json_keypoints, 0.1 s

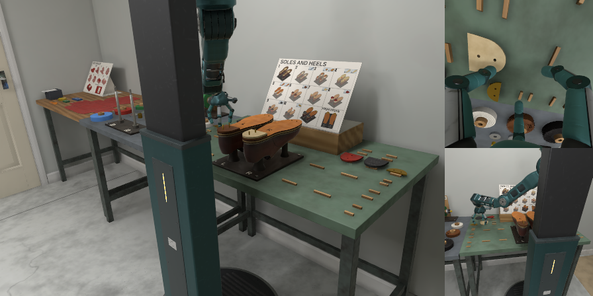R 436 414 59, 0 0 -100, -97 25 0, 90, tips 0 -53 152, 46 26 152, -46 26 152. Base. Camera -671 -855 553, 62 70 -35, 74 -67 -6
{"arm": {"points": [436.3, 413.6, 178.7, 489.1, 400.1, 58.5, 383.2, 428.0, 58.8], "thumb": [0.0, -53.3, 152.3], "index": [45.8, 26.4, 152.3], "middle": [-45.9, 26.5, 152.4]}, "base": [0.0, 0.0, 0.000]}

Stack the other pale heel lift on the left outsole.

{"arm": {"points": [434.6, 413.8, 179.3, 487.8, 400.3, 59.3, 381.7, 428.2, 59.3], "thumb": [0.0, -53.8, 152.3], "index": [46.1, 26.6, 152.4], "middle": [-46.2, 26.6, 152.4]}, "base": [39.3, 0.1, 0.001]}
